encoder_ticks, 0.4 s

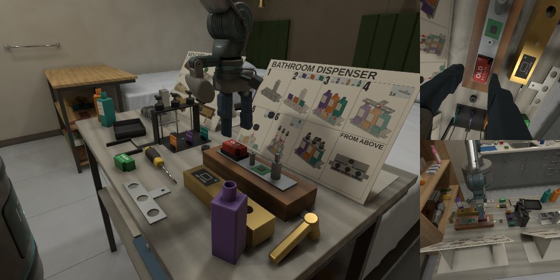R joints 3 48 96 0 37 -87, 612 -33 123, -1 0 -100, -99 11 1, 51. Torso joints 262. Camera 195 -447 357, 60 69 -40, 75 -66 -2
2085,2591,3140,2045,2464,1060,51,262

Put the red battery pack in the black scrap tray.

2085,2638,3131,2041,2423,1062,40,262
